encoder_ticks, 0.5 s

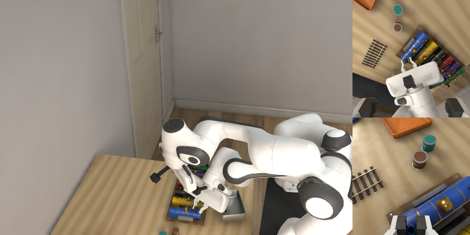R joints -47 -73 96 129 131 57 98, 421 152 64, 31 68 -66, 91 -41 1, 11. L joints 12 -24 1 130 12 72 54, 475 227 288, 0 -20 -98, 70 -70 14, 80. Camera 169 1212 1248, 25 -79 -56, -96 -30 -2
1517,1218,3140,3520,3534,2697,3166,11,2184,1774,2060,3528,2188,2867,2659,80

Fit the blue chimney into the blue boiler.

1517,1219,3139,3519,3527,2697,3169,22,2184,1774,2060,3528,2188,2867,2659,80
